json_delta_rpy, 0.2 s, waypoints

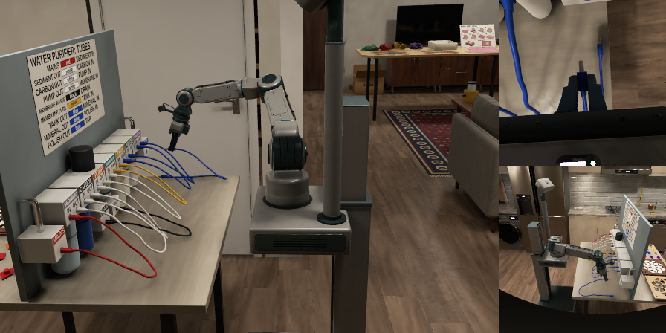R 545 -411 154, 35 0 -94, 0 -100 0, 12. Base. Camera 22 1564 768, 10 -94 -33, -100 -9 -4

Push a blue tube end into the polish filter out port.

{"arm": {"position": {"x": -21.9, "y": 13.3, "z": 48.9}, "rotation": {"roll": 0.1, "pitch": 0.0, "yaw": 0.0}, "grip": 0.00}, "base": {"forward": -0.1, "left": 0.0, "turn_left": 0.0}}
